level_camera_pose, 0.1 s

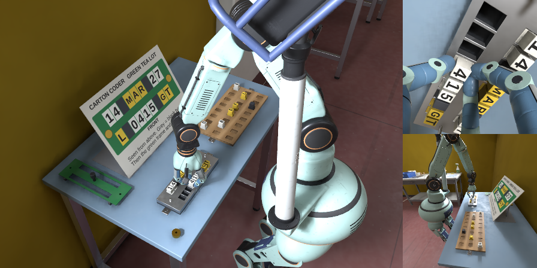R -43 1010 789, 2 100 1, -85 1 53, 13, tips 0 -27 147, 7 5 146, -6 5 146. Base. Camera 1049, 0 71 71, 100 0 0
R489752447502600501415501553013t500500500i500500500m500500500 B500500500

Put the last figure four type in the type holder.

R489752447502600501415501553028t500489499i505503500m495503500
